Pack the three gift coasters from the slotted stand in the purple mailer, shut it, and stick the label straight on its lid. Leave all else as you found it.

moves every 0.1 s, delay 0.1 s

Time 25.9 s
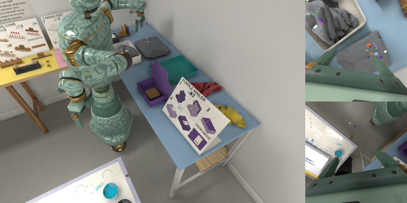C548 R423665375499600499515501599110e463631433 L466708665488599495528508596110e402654662

L470509559507482488500e464527485
L468509558506483488500e469529483
L466510557506483488500e475530482
L464510557505483488500e482528483
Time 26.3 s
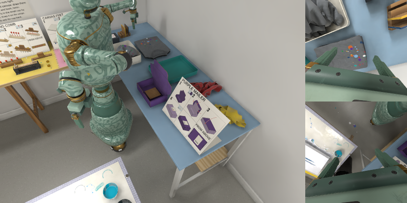C548 R423665375499600499515501599110e463631433 L454711689507600502504497600110e387665656

L463511556505484487500
L463511555505485487500
L462512553504485487500
L461513552504485487500e504516494
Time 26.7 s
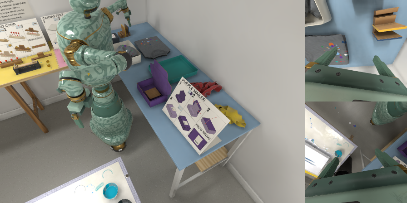C548 R423665375499600499515501599110e463630433 L437716714525596512479494597110e381676650

L459515552503484487500e509511498
L460516550502484487500e514503504
L467517540501485488500
L476516528501487491500
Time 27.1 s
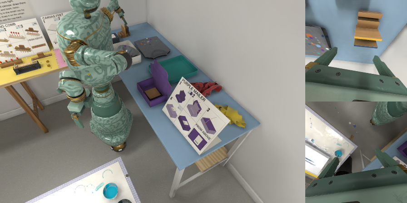C548 R423665375499600500515501599110e463631433 L424721732538590519460498592110e385678651

L487510516501492495500
hold
hold
hold
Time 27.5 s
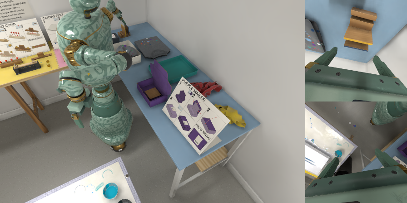C548 R423665375499600499515501599110e463631433 L419724738543588523452500588110e389677653

L498514500500499501500
L497527500
L498534500
L500531500
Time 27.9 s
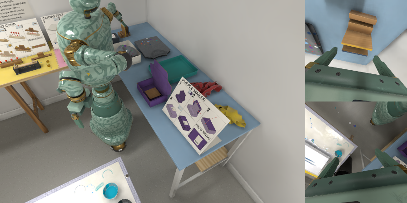C548 R423665375499600499515501599110e463631433 L418733738542588523451500587110e391678653

L500523500
L500513500
L500505500
hold
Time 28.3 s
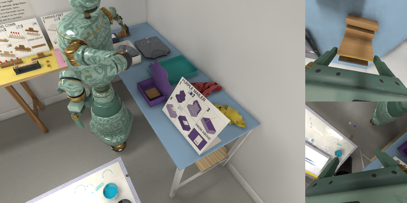C548 R423665375499600499515501599110e463631433 L418740738541588523451500587110e395679653

L499500500
L499500500501500500497
hold
L500500500500500500497
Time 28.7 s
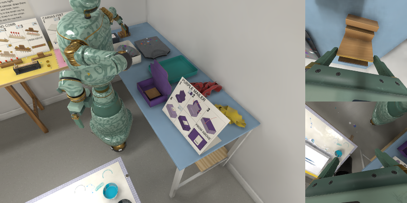C548 R423665375499600499515501599110e463631433 L418740738541588524451499587107e395679653

hold
L500499500500500500497
hold
L499500500500500500497
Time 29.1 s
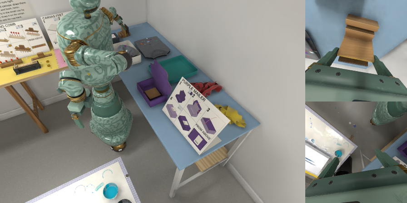C548 R423665375499600499515501599110e463631433 L418740738541588524451499587101e394679653

L500500500
L500500500500500500497
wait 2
L500494500
L500486500
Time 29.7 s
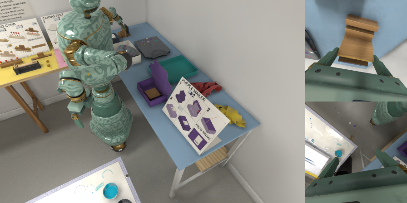C548 R423665375499600499515501599110e463631433 L418740738541588524451499587100e394679653

L500475500
L500467499
L501460498501503501500
L506455495503507503500
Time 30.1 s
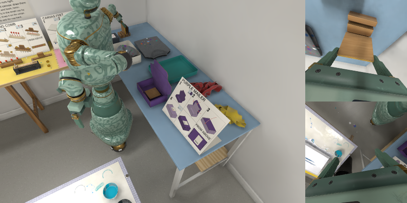C548 R423665375499600499515501599110e463631433 L418731738541588524451499587100e390679652

L515451487505512505500
L525450477506516506500
L534456469506520508500
L540465462506523509500
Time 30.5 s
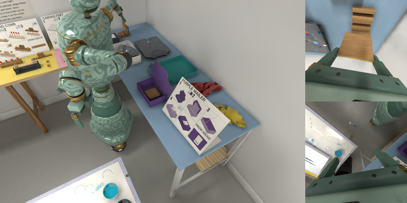C548 R423665375499600499515501599110e463631433 L426710731539589523468489594100e382676650

L545475458506524509500e496496500
L546482455506524509500e500496502
L546487453506525509500e502493504
L546490452505525509500e506490507
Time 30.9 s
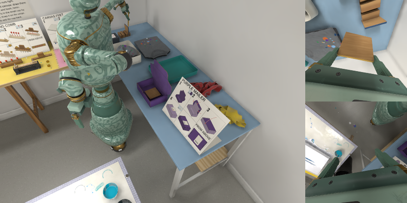C548 R423665375499600499515501599110e463631433 L442701716534592520498479598100e380675650

L545494451504524509500e510489509
L544497450504524509500e514487511
L544499448504524508500e517486512
L542500447504524508500e522485513
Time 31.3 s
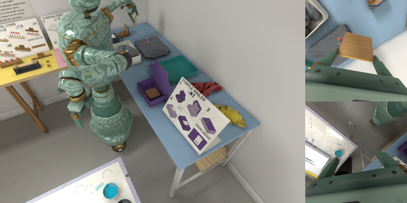C548 R423665375499600499515501599110e463631433 L460699695527595517534474590100e384670654

L540501446504523508500e527485513
L539501446503523508500e532481514
L537502444503523508500e537480513
L535504442503523508500e542479511
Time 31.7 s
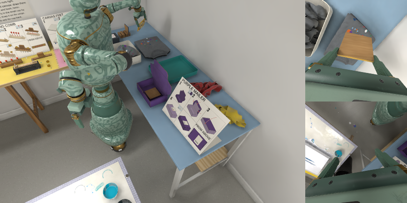C548 R423665375499600499515501599110e463631433 L477699673521597515564475573100e394663659

L532503441503522508500e546475509
L529503441503522509500e551472506
L525503439503521509500e555472501
L521502437503520509500
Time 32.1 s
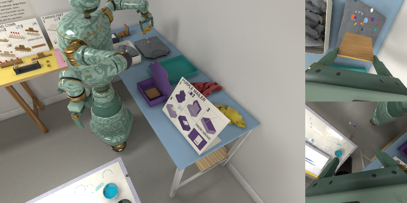C548 R423665375499600499515501599110e463631433 L490702649513598514586482548100e413653663

L514501435503519509500
L509500434503519509500
L504499434503517509500
L500498434504516509500e560473469
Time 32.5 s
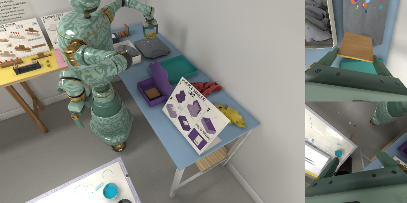C548 R423665375499600499515501599110e463631433 L496703622504599516597493522100e437642659

L495498434504515509500
L490497435504513509500
L485496435504512509500
L483496436505511509500
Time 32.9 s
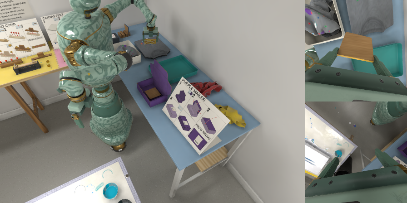C548 R423665375499600499515501599110e463631433 L494703595495597523600505501100e461631644

L480496437505510508500
L478496437504510508500
L476496438504509507500
L475497439504509506500
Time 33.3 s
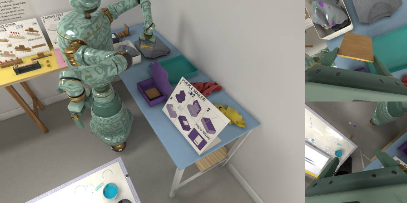C548 R423665375499600499515501599110e463631433 L485701569487594531598518487100e478624620

L475498438504509506500
L475499438504509505500
L477501437502510503500
L481505436500512502500
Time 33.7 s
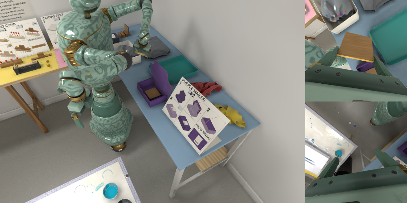C548 R423665375499600499515501599110e463631433 L475701544484590539593527476100e486622590

L491511436498516500500
L504517436495520497500
L520525441491525493500
L533533449488528490500
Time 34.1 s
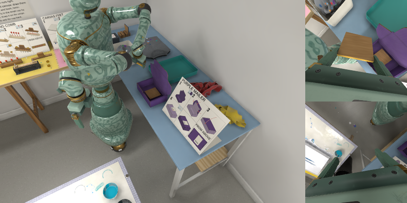C548 R423665375499600499515501599110e463631433 L470705518492591541585527456100e485627563

L544539461488529488500
L547541471489529488500
L538538482492525491500
L525532491496519494500
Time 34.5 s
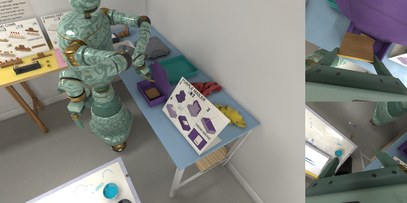C548 R423665375499600499515501599110e463631433 L486721501519595524563507422100e484645557

L512519497498511497500
L505506499499504498500
hold
hold
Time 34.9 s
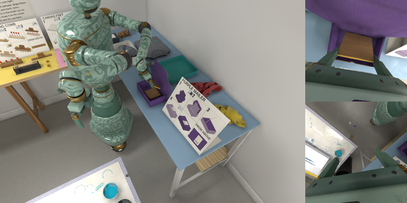C548 R423665375499600499515501599110e463631433 L492730499527595516548501412100e485654559

hold
hold
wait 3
L501508501500501499500
L502518502
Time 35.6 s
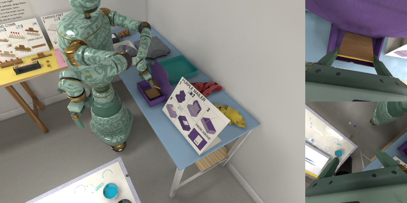C548 R423665375499600499515501599110e463631433 L492730499527595516548501412100e485653559

L501526502
L500529500
L500527500
L499523500
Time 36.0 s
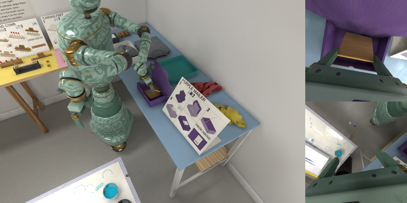C548 R423665375499600499515501599110e463631433 L493741499528595516547501412100e483660558

L498517499
L495513498
L494510497499500501500
L493511497498500503500
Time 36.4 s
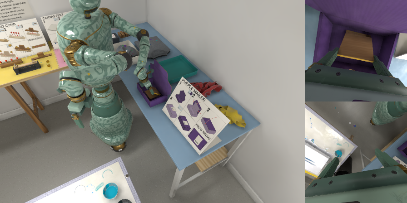C548 R423665375499600499515501599110e463631433 L492748498528595515547500412100e481666557

L492514497497500504500
L493516498497500505500
L494517498497500506500
L496516498497500506500
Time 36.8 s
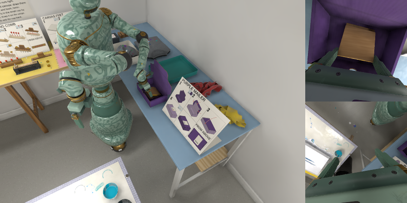C548 R423665375499600499515501599110e463631433 L489754497523597512547500412100e480670557

L496514499497500506500
L497511499498500505500
L498507499498500504500
L499504499499500503500
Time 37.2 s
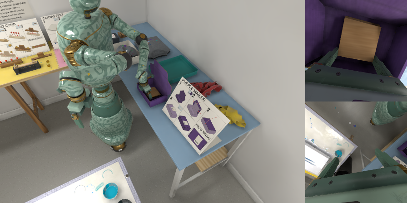C548 R423665375499600499515501599110e463631433 L488759496516598508547500412100e478675558

L499502500
hold
hold
L499500501500500501510
hold
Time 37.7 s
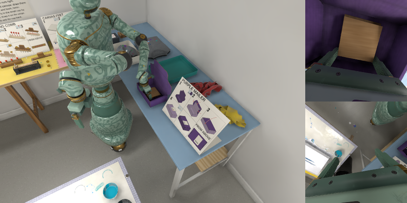C548 R423665375499600499515501599110e463631433 L488760496515599508547500412100e478676559

hold
L500500500
L500498500
L499489500
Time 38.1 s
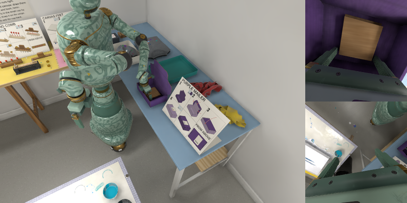C548 R423665375499600499515501599110e463631433 L488760496514599508547500412110e478676559

L500477500
L502463501
L502453502500499500500
L500451503499497500500
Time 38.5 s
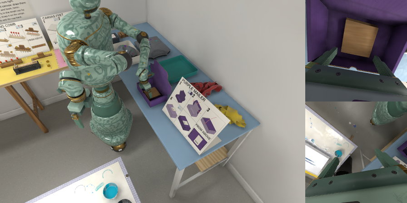C548 R423665375499600499515501599110e463631433 L488752496514599508547500412110e481671560

L497452506499494502500
L492449515498492505500
L487446526496491509500
L482451538495491513500
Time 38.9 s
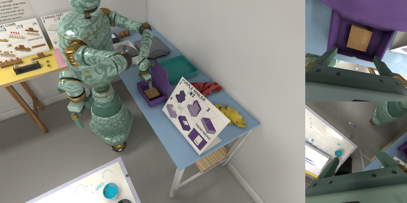C548 R423665375499600500515501599110e463631433 L487731499511599506553500415110e486657566

L478459548496491517500
L477468555497492520500
L478476559497492520500
L480483563498492520500
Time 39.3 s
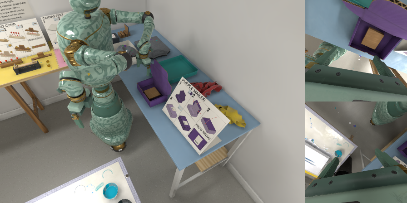C548 R423665375499600500515501599110e463631433 L479714518489599500563507422110e489647590

L482488565500492519500
L485492567502491517500
L489496567504490515500
L494498567506489513500
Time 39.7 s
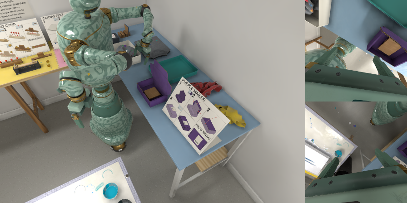C548 R423665375499600500515501599110e463631433 L473708544465594496568522430110e482646618

L498500567507488510500
L503502568509487507500
L508504568511486504500
L512505567512484501500
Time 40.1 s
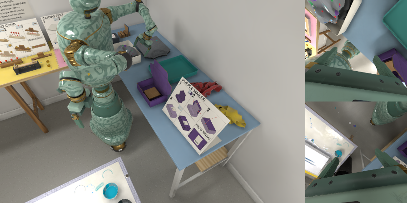C548 R423665375499600500515501599110e463631433 L472708572453588497575537445110e468645639

L514506567513483498500
L515506567515481496500
L515507567515480494500
L515507568516479491500
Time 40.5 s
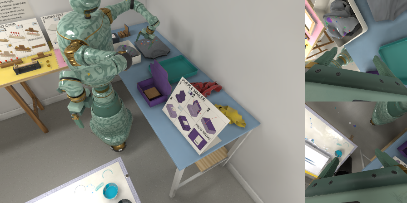C548 R423665375499600499515501599110e463631433 L478710599455589501586543472110e454644651

L514506569516477489500
L511505569515475488500
L508505569515474486500
L504504569514474484500
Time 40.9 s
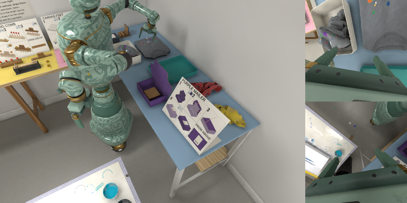C548 R423665375499600499515501599110e463631433 L484712627467594507594532510110e440645658

L500503570513473483500
L494501569512472482500
Re499500500 L488499568511471481500e450508506
Re499500500 L481497566508472481500e447511502
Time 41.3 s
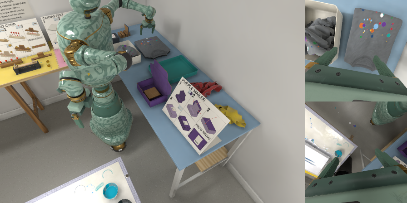C548 R423665375499600499515501599110e463631433 L485714655485598515587506549110e423646662

L477496564506473481500e448512499
L472495562505474481500e449511495
L468495560503474482500e450515491
L466494558501474481500e454519488
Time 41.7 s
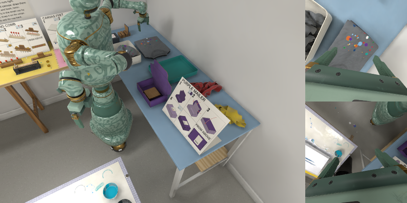C548 R422665375499600499515501599110e463631433 L476712681505598522560480577110e401651662

L464495556500475481500e461519487
L461496555499476482500e467520486
L459496553498477482500
L458498552497477482500
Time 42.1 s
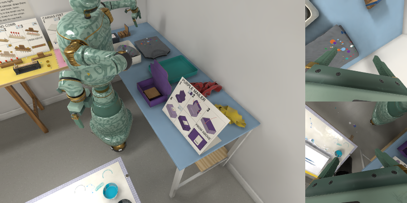C548 R422665375499600499515501599110e463631433 L462709705522594526522470593110e385658658

L456500551495477482500e486518489
L456504550494478482500e494518492
L456509548493478482500e502516496
L458519545493479483500e511515500
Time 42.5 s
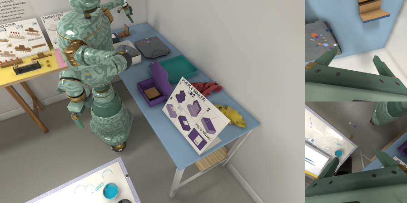C548 R423665375499600500515501599110e463631433 L445709726537589528485476596110e379665653

L461528539492480484500
L473534526494485488500
L486532514496490493500
L495521505
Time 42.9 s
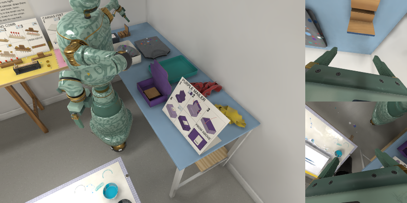C548 R422665375499600499515501599110e463631433 L430719741548582530456493590110e386671654

L498507502500497500500
hold
hold
L498513500
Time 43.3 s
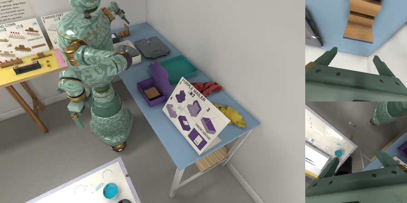C548 R423665375499600499515501599110e463631433 L428724743549582531452496587110e389672655

L498526500500499500500
L499533500
L500531500
L500522500
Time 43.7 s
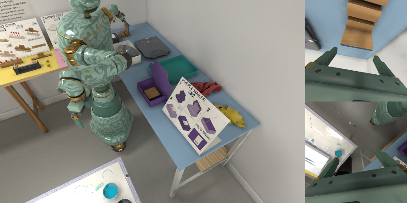C548 R423665375499600499515501599110e463631433 L427735743548582531451496587110e395676655

L500513500
L500505500
hold
L499500500
